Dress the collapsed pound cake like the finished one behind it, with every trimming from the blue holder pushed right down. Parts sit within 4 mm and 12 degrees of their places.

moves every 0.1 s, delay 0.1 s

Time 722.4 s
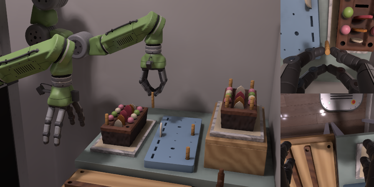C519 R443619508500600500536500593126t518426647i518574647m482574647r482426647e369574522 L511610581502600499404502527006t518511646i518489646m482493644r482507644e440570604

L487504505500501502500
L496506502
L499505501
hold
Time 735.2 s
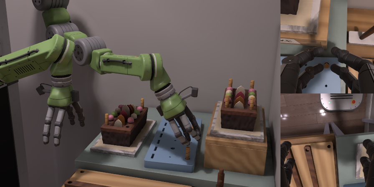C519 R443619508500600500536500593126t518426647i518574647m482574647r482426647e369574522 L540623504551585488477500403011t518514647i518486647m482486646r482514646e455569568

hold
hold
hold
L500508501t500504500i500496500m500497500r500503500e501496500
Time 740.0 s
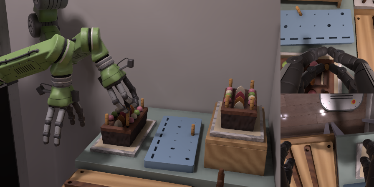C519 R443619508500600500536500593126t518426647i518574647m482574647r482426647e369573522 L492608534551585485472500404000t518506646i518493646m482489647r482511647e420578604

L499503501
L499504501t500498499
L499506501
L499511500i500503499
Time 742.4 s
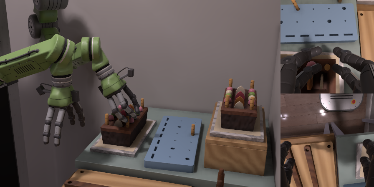C519 R443619508500600500536500593126t518426647i518574647m482574647r482426647e369573522 L492616534551585485472500404019t518518647i518482646m482482647r482518646e419581605

L518485505
L538493510500499500500
L555503513500498500500
L563510515
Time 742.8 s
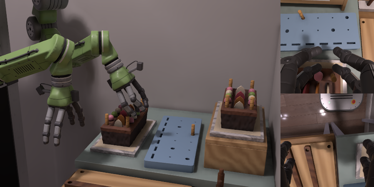C519 R443619508500600500536500593126t518426647i518574647m482574647r482426647e369573522 L503611537551585485473500404019t518518647i518482647m482482646r482518646e422580603

L567514516500498499500
L567516517500498499500
L566517516500498499500
L562517516499498499500
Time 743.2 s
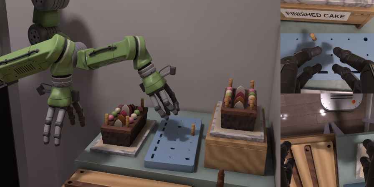C519 R443619508500600500536500593126t518426647i518574647m482574647r482426647e369573522 L530618543551585487475500403019t518518647i518482647m482482646r482518646e435579596

L552513513
L538510510500499499500
L520505506
hold
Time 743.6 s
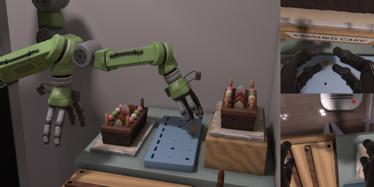C519 R443619508500600500536500593126t518426647i518574647m482574647r482426647e369573522 L551623548551585488477500403019t518518647i518482647m482482647r482518646e451577592

hold
hold
hold
hold
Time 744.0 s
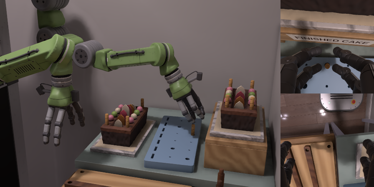C519 R443619508500600500536500593126t518426647i518574647m482574647r482426647e369573522 L550623548551585488477500403019t518518647i518482647m482482647r482518646e451577592

L500500499
L500500499
hold
hold
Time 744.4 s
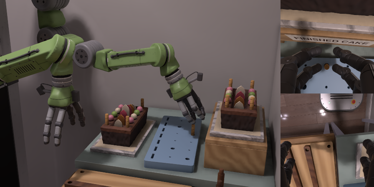C519 R443619508500600500536500593126t518426647i518574647m482574647r482426647e369573522 L551623547551585488477500403019t518518647i518482647m482482647r482518646e451577592

L498508501e499498501
L498516501
L498516501
L499511500
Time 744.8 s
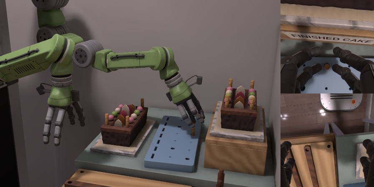C519 R443619508500600500536500593126t518426647i518574647m482574647r482426647e369573522 L550628548551585488477500403019t518518647i518482647m482482647r482518646e451577592

hold
L499501501
hold
hold
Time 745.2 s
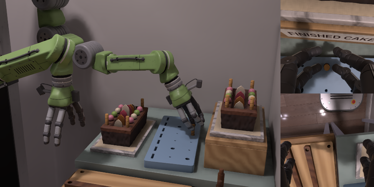C519 R443619508500600500536500593126t518426647i518574647m482574647r482426647e369573522 L550630548551585488477500403019t518518647i518482647m482482647r482518646e451578592

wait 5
Lt500495500i500506500m500505500r500496500
hold
Lt500495500i500506500m500505500r500495500
Lt500495500i500506499m500505500r500495500
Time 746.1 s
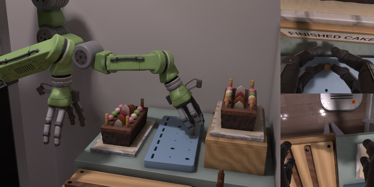C519 R443619508500600500536500593126t518426647i518574647m482574647r482426647e369573522 L550630548551585488477500403009t518513647i518488647m482486647r482514646e451578592

Lt500495500i500506499m500505500r500495500
Lt500495500i500506500m500501500r500501500
Lt500495500i500505500m500500499r500501499
Lt500499499i500501499m500504498r500496498
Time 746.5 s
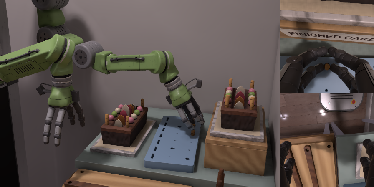C519 R443619508500600500536500593126t518426647i518574647m482574647r482426647e369573522 L550630548551585488477500403000t518508647i518493647m482488647r482513647e451578592

L500493500t500496498i500506497m500510497r500490497
L500482500t500498498i500503497m500507498r500492498
L495472503i500503498
L485470508r500494498
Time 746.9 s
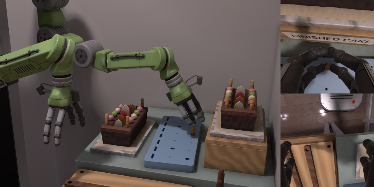C519 R443619508500600500536500593126t518426647i518574647m482574647r482426647e369573522 L551625548552585488477500403000t518507646i518494646m482489647r482512646e451577592

L472471514i500503499
L459472520499501501500
L451474525
L446476529500501502500
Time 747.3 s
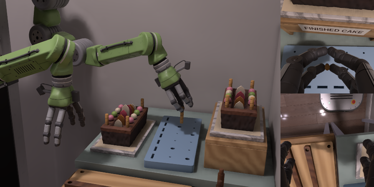C519 R443619508500600500536500593126t518426647i518574647m482574647r482426647e369573522 L538613554551585487476499403000t518507646i518494646m482489647r482512646e442576597

Re501499500 L443478530500501502500e456507524
L442479530500501502500
L442483531500501502500
L444486532501502501500
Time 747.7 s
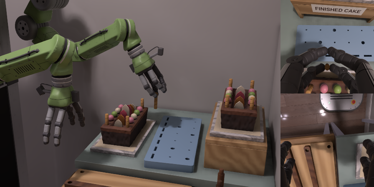C519 R443619508500600500536500593126t518426647i518574647m482574647r482426647e369573522 L515604566550585485475498403000t518507646i518494646m482489647r482512646e423578608

L446493533
L451500531e459521520
L459508528501501500500
L471515523501501499500
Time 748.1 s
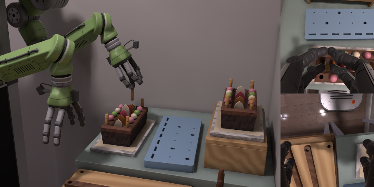C519 R442619508500600500536500593126t518426647i518574647m482574647r482426647e369572522 L494602579550585485473499404000t518507646i518494646m482489647r482512646e402580619

L482517515501501500500
L491514507
L497509502
hold
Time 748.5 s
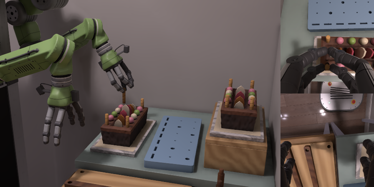C519 R443619508500600500536500593126t518426647i518574647m482574647r482426647e369572522 L487608584551585485472500404000t518507646i518494646m482489647r482512646e391583623

hold
hold
L500501498
L501501497
L501502498
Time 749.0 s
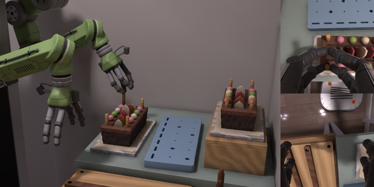C519 R443619508500600500536500593126t518426647i518574647m482574647r482426647e369572522 L487609584551585485472500404000t518507646i518494646m482489647r482512646e391583623

L500502500
L500503500
L500505500
L499512500
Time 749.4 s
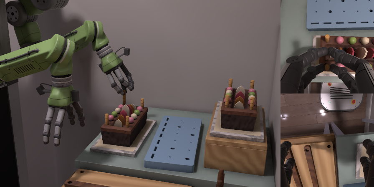C519 R443619508500600500536500593126t518426647i518574647m482574647r482426647e369572522 L488610583551585485472500404000t518507646i518494646m482489647r482512646e391583623

L499517500
L499515500
L500510501
L500505500
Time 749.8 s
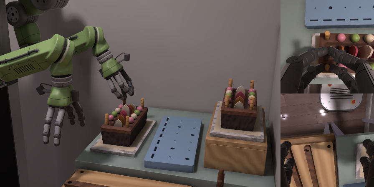C519 R443619508500600500536500593126t518426647i518574647m482574647r482426647e369572522 L488615583551585485472500404000t518507646i518494646m482489647r482512646e390585624

Le506525498
L499501500
hold
hold
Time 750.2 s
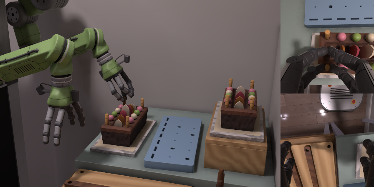C519 R443619508500600500536500593126t518426647i518574647m482574647r482426647e369572522 L488616583551585485472500404000t518507646i518494646m482489646r482512646e389585624

Lt500501500i500499500m500502499r500497499
Lt500507501i500493501m500497500r500502500
Lt500510501i500489501m500493500r500506500
Lm500493500r500506500
Lt500505500m500495500
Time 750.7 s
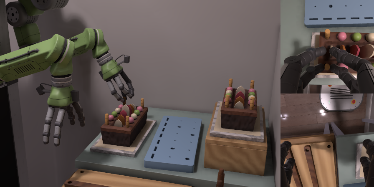C519 R443619508500600500536500593126t518426647i518574647m482574647r482426647e369572522 L488617583551585485472500404012t518515647i518486647m482485646r482515646e389585624

Lm500498500
hold
hold
L500499500
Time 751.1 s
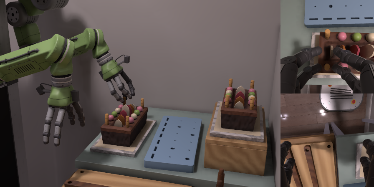C519 R443619508500600500536500593126t518426647i518574647m482574647r482426647e369572522 L488617583551585485472500404019t518518647i518483647m482482646r482518646e389585624

L500497500
L500491500
L500486500
L499482500
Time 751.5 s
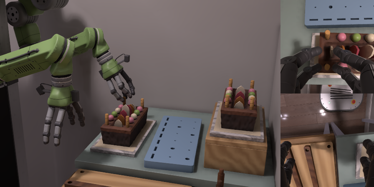C519 R443619508500600500536500593126t518426647i518574647m482574647r482426647e369572522 L488615583551585485472500404019t518518647i518483647m482482646r482518646e390585624

L499480500
L500487500
L500495500
hold
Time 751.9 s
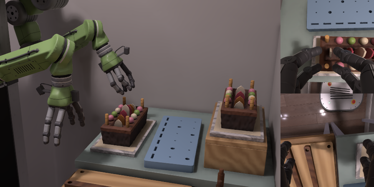C519 R443619508500600500536500593126t518426647i518574647m482574647r482426647e369572522 L488608583551585485472500404019t518518647i518483647m482482646r482518646e391583623

Le507522497
Le507522497
Le507522497
Le507522497
L500500500
hold
Le507522497
Le507522497
Le507522497
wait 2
L499489500t500506500i500494500m500494500r500505500
L496478501t500511500i500488500m500489500r500511500
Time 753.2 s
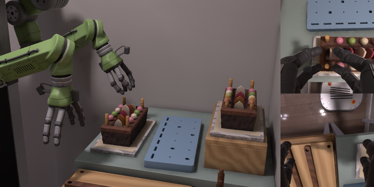C519 R443619508500600500536500593126t518426647i518574647m482574647r482426647e369572522 L488608583551585485472500404019t518518647i518483647m482482646r482518646e391583623

L486470504t500515500i500484500m500484500r500516500
L476469507t500517500i500482500m500482500r500518500
L471472508t500515500i500484500m500484500r500516500
L474478508m500490500
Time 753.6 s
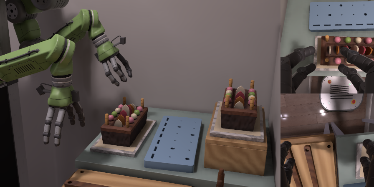C519 R443619508500600500536500593126t518426647i518574647m482574647r482426647e369572522 L481596585551585485472500404056t518536647i518465647m482464647r482535647e389581625

L485487505t500504500
hold
L500500500
L500501500
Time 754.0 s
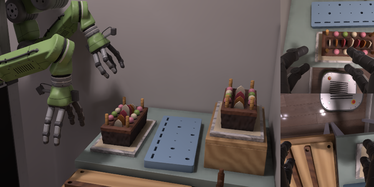C519 R442619508500600500536500593126t518426647i518574647m482574647r482426647e369572522 L476591587551585485472500404069t518543647i518457647m482458647r482543647e388582627

hold
hold
hold
hold
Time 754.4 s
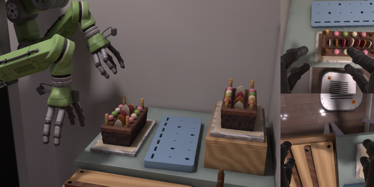C519 R443619508500600500536500593126t518426647i518574647m482574647r482426647e369572522 L476592587551585485472500404070t518543647i518457647m482458647r482543647e388582626

hold
hold
hold
hold
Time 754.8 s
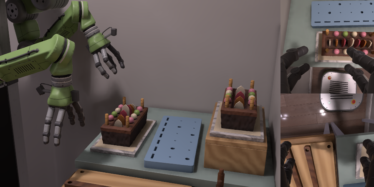C519 R443619508500600500536500593126t518426647i518574647m482574647r482426647e369572522 L476592587551585485472500404070t518543647i518457647m482458647r482543647e388582626

hold
hold
hold
hold
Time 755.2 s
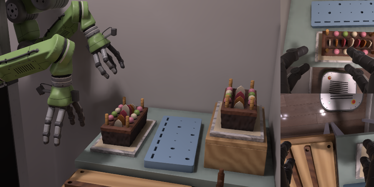C519 R443619508500600500536500593126t518426647i518574647m482574647r482426647e369572522 L476592587551585485472500404070t518543647i518457647m482458647r482543647e388582626

done
